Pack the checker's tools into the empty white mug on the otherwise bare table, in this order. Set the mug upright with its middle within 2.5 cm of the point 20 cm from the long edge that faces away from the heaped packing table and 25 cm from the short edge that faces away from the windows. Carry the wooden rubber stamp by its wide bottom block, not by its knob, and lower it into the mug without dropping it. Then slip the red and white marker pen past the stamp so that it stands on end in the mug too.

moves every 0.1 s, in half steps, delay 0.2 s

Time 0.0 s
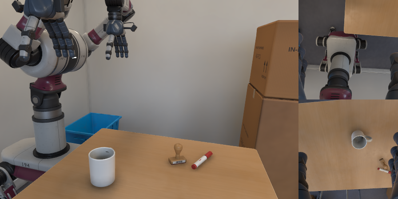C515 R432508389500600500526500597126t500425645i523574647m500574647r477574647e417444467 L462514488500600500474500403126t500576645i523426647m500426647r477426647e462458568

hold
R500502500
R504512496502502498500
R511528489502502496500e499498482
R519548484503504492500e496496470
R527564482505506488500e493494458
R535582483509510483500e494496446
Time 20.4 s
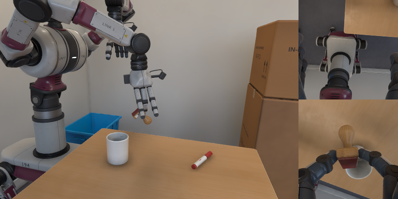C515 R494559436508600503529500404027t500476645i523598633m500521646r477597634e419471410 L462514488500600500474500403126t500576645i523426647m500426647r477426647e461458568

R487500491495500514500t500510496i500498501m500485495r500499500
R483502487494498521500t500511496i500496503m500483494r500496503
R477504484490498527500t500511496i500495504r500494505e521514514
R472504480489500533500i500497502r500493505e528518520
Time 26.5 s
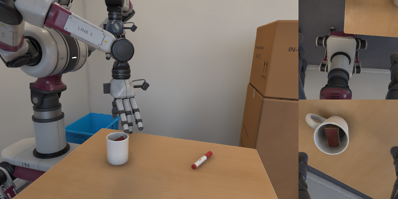C515 R477564415500600500547500412126t500425645i523602629m500573647r477602629e406474397 L462514488500600500474500403126t500576645i523426647m500426647r477426647e462458568

R500498500e495512490 L504518500500500502500e516524499
Re497512488 L504524498e520530498
R500496500e493516489 L502526498e520528496
Re493516487 L500530500500500500500e520530498
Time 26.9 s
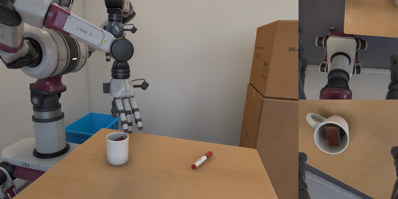C515 R477564415500600500547500412126t500425645i523602629m500574647r477602629e406477395 L462517488499600500474500403126t500576645i523426647m500426647r477426647e465462567

R498496500e495522486 L500536500e526538498
Re495528484 L504542500e532544495
R504498500500500500500e495532482 L504540500e532546497
Re495532482 L496538500500500500500e532546495
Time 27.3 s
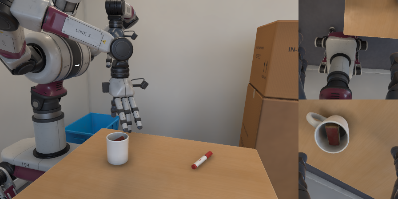C515 R477563415500600500547500412126t500425645i523602629m500574647r477602629e405482392 L462525488499600500474500403126t500576645i523426647m500426647r477426647e470471567

Re497532484 L496542500e532544493
R502502500e499532486 L502542500e528540496
R500502502e502554476 L500542500e528542494
Re503578464 L498538500e530544494
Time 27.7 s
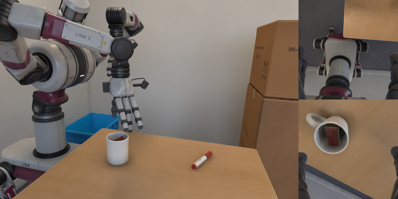C515 R477563415500600500547500411126t500425645i523602629m500574647r477602629e404488389 L463535488499600500474500403126t500576645i523426647m500426647r477426647e477480566

R500502498e507582463 L498534500e526540494
Re510570473 L498530500e522534494
R500500500e514564479 L496526502e520534494
Re515554483 L498522500500500500500e518530495
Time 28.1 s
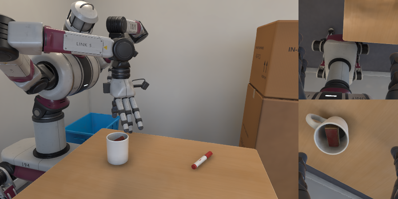C515 R477563415500600500547500411126t500425645i523602629m500574647r477602629e404504382 L462542488499600500474500403126t500576645i523426647m500426647r477426647e482488565

R502504500e511538489 L500516500500500498500e512520495
Re507522493 L496508500e506512496
R498502502500500502500 L496506502
L502504500500500500500
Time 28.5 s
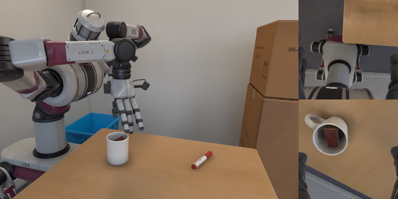C515 R477563415501600500547499411126t500425645i523602629m500574647r477602629e406513379 L461546488500600500474500403126t500576645i523426647m500426647r477426647e485493564

hold
hold
hold
hold
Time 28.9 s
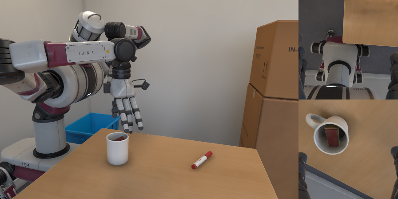C515 R477563415500600500546500411126t500425645i523602629m500574647r477602629e407513379 L461546488500600500474500403126t500576645i523426647m500426647r477426647e485493564

R504502500500494500500t500508500m500492500e506510498
R508502499500486500500t500512500m500488500e510514497
R518508499500472500500t500512500m500489500e522520498
R526508500500460500500t500509500m500489500e532528497
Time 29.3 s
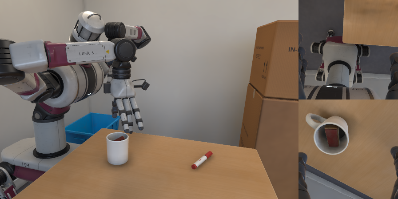C515 R478564415500600500549500413123t500428645i523602629m500569647r477602629e408515379 L461546488500600500474500403126t500576645i523426647m500426647r477426647e485493564

R532510501500452500500t500508500m500489500e538534499 L498500500e500498502
R536514501500446500500t500507500m500489500e541528505
R540514501500442500500t500506500m500489500
R538512501500440500500t500506499m500489497
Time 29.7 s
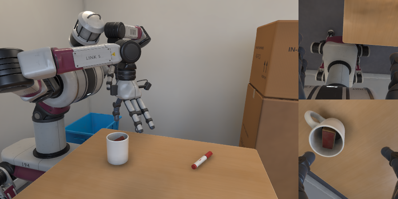C515 R485566415500600500577500436094t500441646i523602629m500553647r477602629e415521379 L461546488500600500474500403126t500576645i523426647m500426647r477426647e485493564

R538510501500440500500t500507499m500489493
R538512501500442500500t500508499m500488487
R540512501500442498500t500509499m500488486e531510512
R538512501500440498500t500509496m500489490e533510513
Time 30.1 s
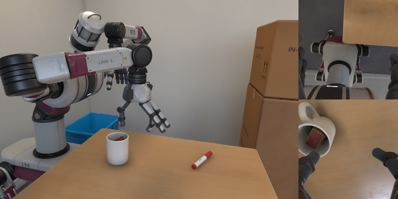C515 R492568415499600500595501470076t500447645i523602629m500540642r477602629e422521382 L461546488500600500474500403126t500576645i523426647m500426647r477426647e485493564

R538512501500440500500t500510493m500489495e527498516
R538512501500442500500t500509490m500495499e530498518
R538512501500442498500t500513487m500495500e529504516
R540512499500442498500t500511490e529508516
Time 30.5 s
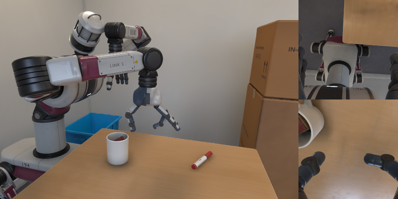C515 R501571416499600500598501519048t500460639i523602629m500526631r477602629e429522385 L461546488500600500474500403126t500576645i523426647m500426647r477426647e485493564

R538512499500442500500t500509494e532510518
R538510501500440500500t500506498e532508519
R538512501500440498500t500505500e532508519
R540512501500442498500e530508520
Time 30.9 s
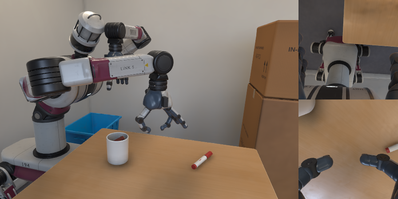C515 R509573416499600500584501554035t500471629i523602629m500524631r477602629e436524389 L461546488500600500474500403126t500576645i523426647m500426647r477426647e485493564

R538512501500442498500e530512520
R538512501498440500500
R538510501498440500500
R538510503500442498500
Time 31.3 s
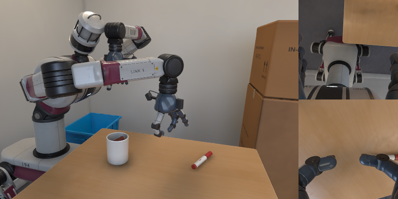C515 R517575416500600500553500585031t500475629i523602629m500523631r477602629e442526394 L462546488500600500474500403126t500576645i523426647m500426647r477426647e485493564

R538512501500442498500
R538512499500440500500
R538512501500440500500e533516531
R538512501500442498500e531518530
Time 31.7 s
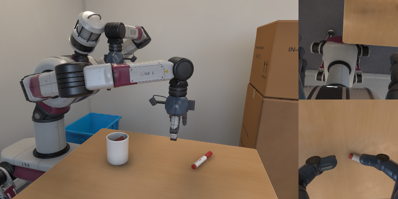C515 R526578416500600500506500600031t500475629i523602629m500523631r477602629e449527400 L461546488500600500474500403126t500576645i523426647m500426647r477426647e485493564

R540512501498442498500
R540510501498440498500
R538510501500440498500
R536512499500442500500
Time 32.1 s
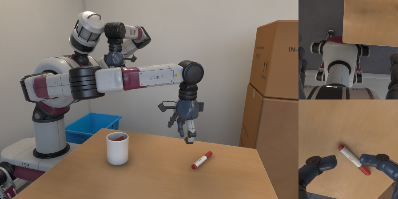C515 R534580416500600500469500595031t500475629i523602629m500523631r477602629e456530408 L462546488500600500474500403126t500576645i523426647m500426647r477426647e485493564

R534512501498448500500
R532508501498454498500
R522504500500466498500
R512504501500480500500
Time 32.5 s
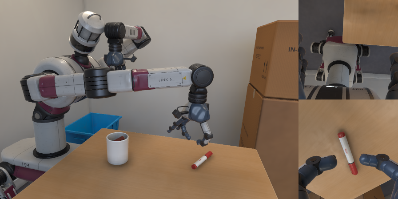C515 R541582416500600500434500575031t500475629i523602629m500523631r477602629e463532419 L462546488500600500474500403126t500576645i523426647m500426647r477426647e485493564

R506502502498490500500
hold
hold
hold
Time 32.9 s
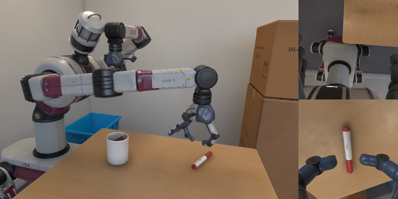C515 R544583416500600500424500565031t500475629i523602629m500523631r477602629e465533423 L462546488500600500474500403126t500576645i523426647m500426647r477426647e485493564

R502510500
R502522498
R502540498
R502552498
